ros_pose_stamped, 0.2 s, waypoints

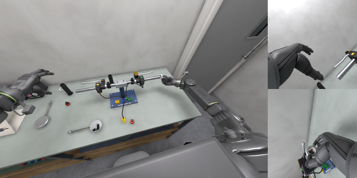R 580 -343 172, 39 86 33, 64 1 -77, 21, tips 13 16 91, 14 60 92, 5 38 53, -9 36 47, -18 35 42. L 491 288 342, 62 -16 -77, -74 20 -64, 76, tips 12 5 104, 20 -84 105, 5 -83 106, -8 -34 56, -18 -32 50. Base. Head -14 50. Camera 128 -18 637, 62 -15 -77, -24 -97 0
right_pose: {position: {x: 0.5796, y: -0.3428, z: 0.1717}, orientation: {x: -0.574, y: -0.057, z: -0.409, w: 0.707}}
right_gripper: {position: 0.0206}
right_thumb: {thumb_x: 0.0133, thumb_y: 0.0158, thumb_z: 0.0914}
right_index: {index_x: 0.0138, index_y: 0.0605, index_z: 0.0917}
right_middle: {middle_x: 0.0051, middle_y: 0.0377, middle_z: 0.0525}
right_ring: {ring_x: -0.0086, ring_y: 0.0360, ring_z: 0.0465}
right_little: {little_x: -0.0183, little_y: 0.0350, little_z: 0.0423}
left_pose: {position: {x: 0.4909, y: 0.2885, z: 0.3420}, orientation: {x: -0.571, y: 0.747, z: -0.268, w: 0.209}}
left_gripper: {position: 0.0761}
left_thumb: {thumb_x: 0.0124, thumb_y: 0.0053, thumb_z: 0.1044}
left_index: {index_x: 0.0199, index_y: -0.0835, index_z: 0.1054}
left_middle: {middle_x: 0.0053, middle_y: -0.0832, middle_z: 0.1056}
left_ring: {ring_x: -0.0083, ring_y: -0.0336, ring_z: 0.0558}
left_little: {little_x: -0.0176, little_y: -0.0324, little_z: 0.0504}
base: {forward: 0.0000, left: 0.0000, turn_left: 0.000}
head: {pan: -0.238, tilt: 0.872}

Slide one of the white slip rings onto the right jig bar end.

right_pose: {position: {x: 0.5790, y: -0.3365, z: 0.1717}, orientation: {x: -0.560, y: -0.039, z: -0.421, w: 0.713}}
right_gripper: {position: 0.0060}
right_thumb: {thumb_x: 0.0137, thumb_y: 0.0267, thumb_z: 0.0882}
right_index: {index_x: 0.0159, index_y: 0.0499, index_z: 0.0878}
right_middle: {middle_x: 0.0051, middle_y: 0.0377, middle_z: 0.0524}
right_ring: {ring_x: -0.0087, ring_y: 0.0362, ring_z: 0.0462}
right_little: {little_x: -0.0178, little_y: 0.0340, little_z: 0.0431}
left_pose: {position: {x: 0.4902, y: 0.2891, z: 0.3415}, orientation: {x: -0.571, y: 0.747, z: -0.268, w: 0.209}}
left_gripper: {position: 0.0758}
left_thumb: {thumb_x: 0.0125, thumb_y: 0.0047, thumb_z: 0.1044}
left_index: {index_x: 0.0199, index_y: -0.0832, index_z: 0.1055}
left_ring: {ring_x: -0.0084, ring_y: -0.0335, ring_z: 0.0558}
left_little: {little_x: -0.0181, little_y: -0.0333, little_z: 0.0490}
base: {forward: -0.0001, left: 0.0000, turn_left: 0.000}
